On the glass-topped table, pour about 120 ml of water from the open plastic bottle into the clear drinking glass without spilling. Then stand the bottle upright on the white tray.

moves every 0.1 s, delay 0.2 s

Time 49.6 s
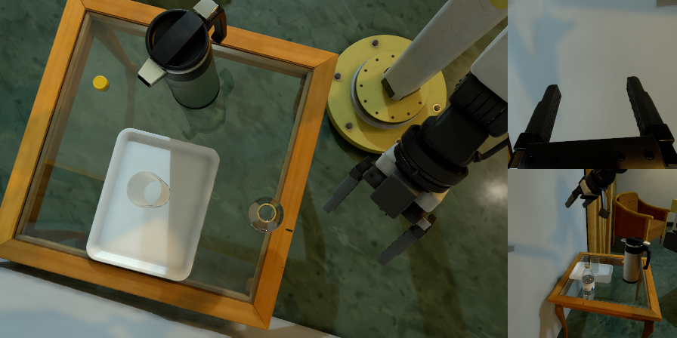C584 R528641248451562439570486430068

hold
R499503501501503498500
R497507503502507494500
R495515508505515488500
R495524514508524480500
R500533521509530473500
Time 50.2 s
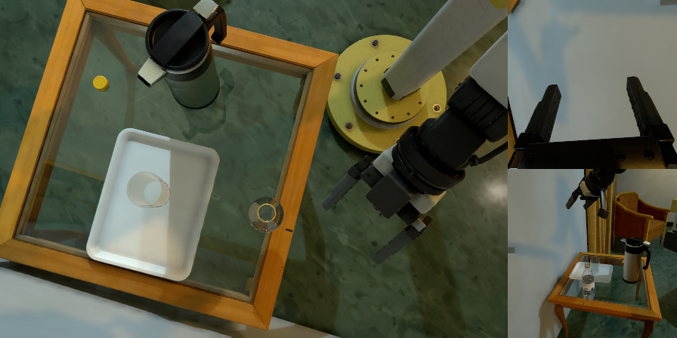C584 R527643249450566444564484424068

R506539526508534468500
R509537526506533469500
R510530521503527474500
R511525518502523478500
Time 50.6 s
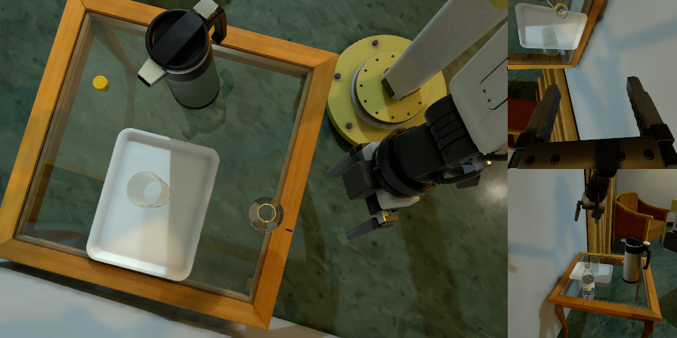C584 R527657258464589473516478404068

R511523517502521480500
R510521515501521481500
R510519511500521482500
R510519509499521483500
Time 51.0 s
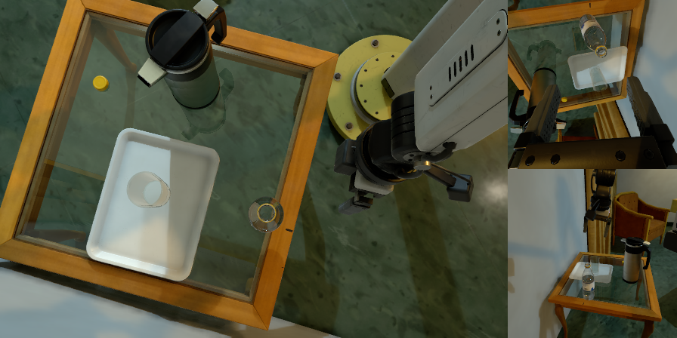C584 R532668266487598485476482405068

R510519509498521483500
R510521507496526480500
R509524504494533478500
R505528500492538477500
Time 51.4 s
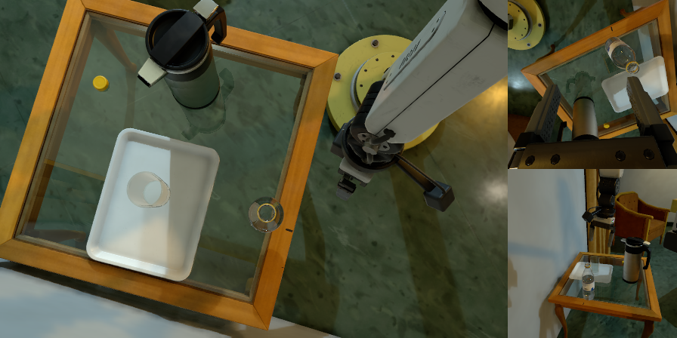C584 R536676270508598483444491418068

R499530496489541478500
R490533492487544480500
R481537491486545484500
R474541492486545490500
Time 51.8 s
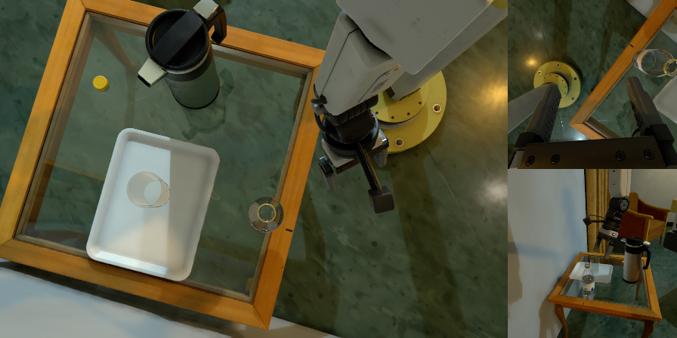C584 R537688269524589460408507461068

R468545495486543496500
R465548497486540501500
R466550498486536507500
R470550499487531513500
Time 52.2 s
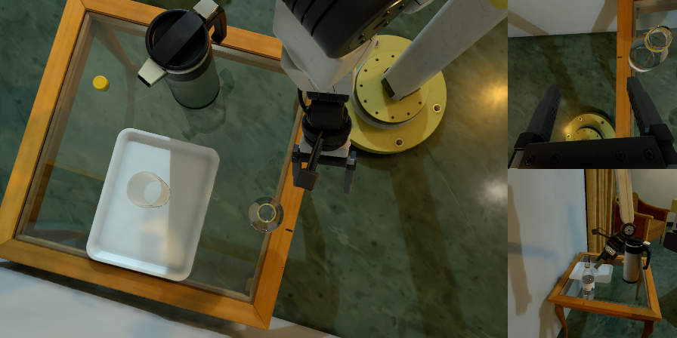C584 R526706266500575434404518521068

R478547499488526517500
R486542499489521520500
R495531499491514519500
R500519499494508514500
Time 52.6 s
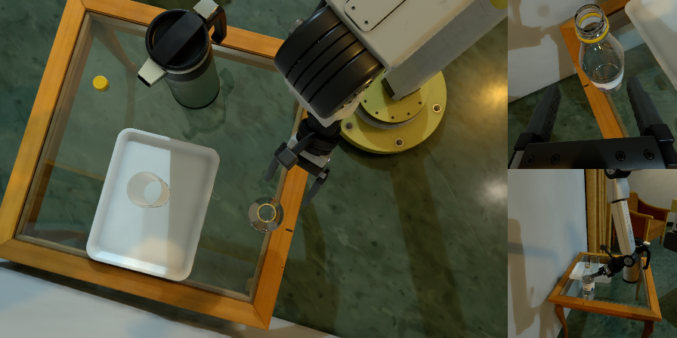C584 R514726266457557430419509557068

R502508498496504508500
hold
hold
R500500500
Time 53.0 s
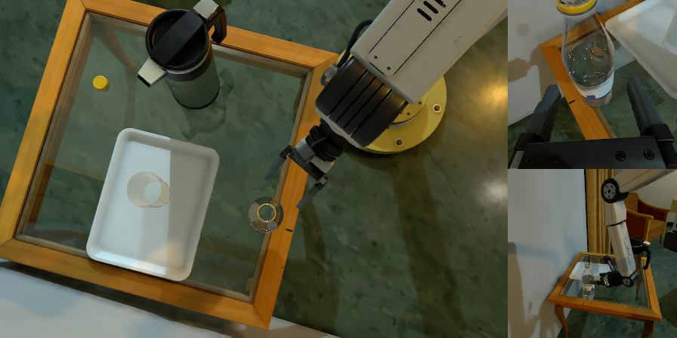C584 R514733265440542432425500566068

R500501500
R498503497
R495505493500500499500
R491508488
R487510484500500499500
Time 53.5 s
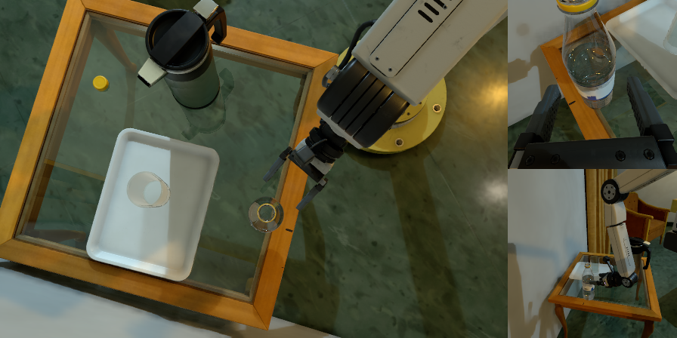C584 R513734265441542432425500566068

R487511483
R487510484
R489508486
R490507488
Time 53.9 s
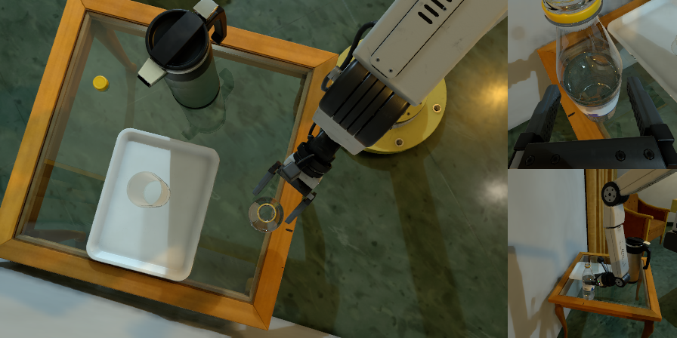C584 R508738258441543431425501566068

R493506491
R495504494
R497502497
hold
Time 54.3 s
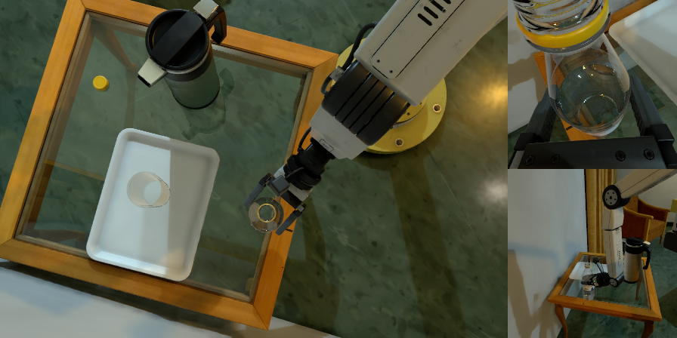C584 R504741254441543432425501566068

hold
R500500500500500500460
R500500500500500500460
R500500500500500500460
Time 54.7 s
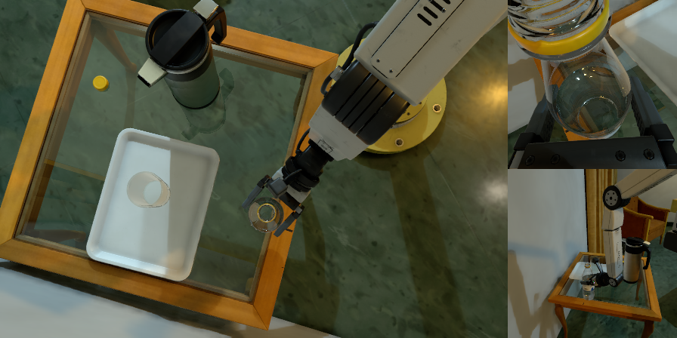C584 R504742253441543432425501566068

R500500500500500500490
R500500500500500500490
R500500500500500500490
hold
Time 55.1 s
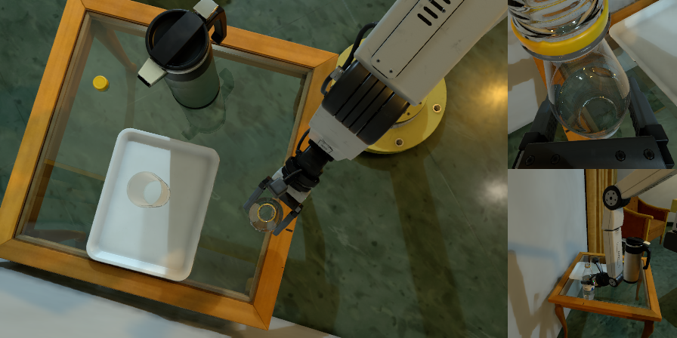C584 R504742253441543431425501566062

hold
hold
hold
R500496501
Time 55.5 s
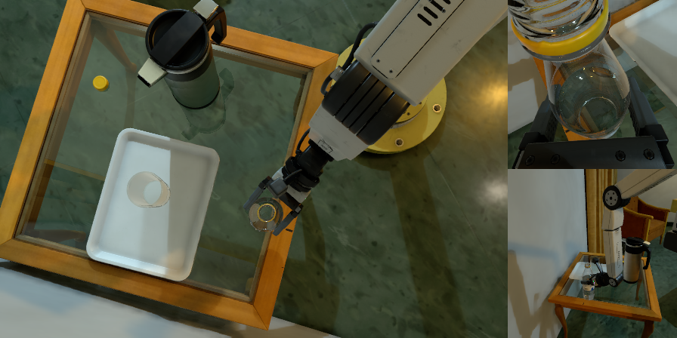C584 R504742253441543431425501566061

R500492501
R497485499499501499500
R495482498498502498500
R489480497495504495500
